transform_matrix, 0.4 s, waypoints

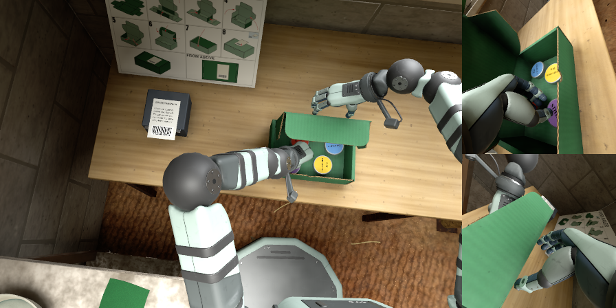R 562 -30 186, -10 1 -99, 12 99 0, 70, tips 13 -2 104, 18 81 105, 4 80 105, -10 81 102. L 458 39 63, -2 3 -100, -57 82 4, 14, tips 13 -27 104, 18 -53 105, 3 -53 105, -11 -54 103. Base. Camera 252 225 1040, 22 -1 -97, 2 -100 1
right matrix: -0.987 0.124 -0.099 0.562 0.124 0.992 0.013 -0.030 0.100 0.000 -0.995 0.186; gripper: 0.070; thumb: 0.013 -0.002 0.104; index: 0.018 0.081 0.105; middle: 0.004 0.080 0.105; ring: -0.010 0.081 0.102
left matrix: -0.823 -0.568 -0.019 0.458 -0.568 0.823 0.030 0.039 -0.001 0.036 -0.999 0.063; gripper: 0.014; thumb: 0.013 -0.027 0.104; index: 0.018 -0.053 0.105; middle: 0.003 -0.053 0.105; ring: -0.011 -0.054 0.103
base: 0.000 0.000 0.000

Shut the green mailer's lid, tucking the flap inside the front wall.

right matrix: -0.987 0.124 -0.097 0.561 0.123 0.992 0.013 -0.030 0.098 0.000 -0.995 0.187; middle: 0.003 0.080 0.105
left matrix: -0.815 -0.579 0.012 0.415 -0.579 0.815 -0.001 0.038 -0.009 -0.008 -1.000 0.146; gripper: 0.015; thumb: 0.012 -0.025 0.104; index: 0.018 -0.054 0.105; middle: 0.003 -0.054 0.105; ring: -0.011 -0.055 0.103
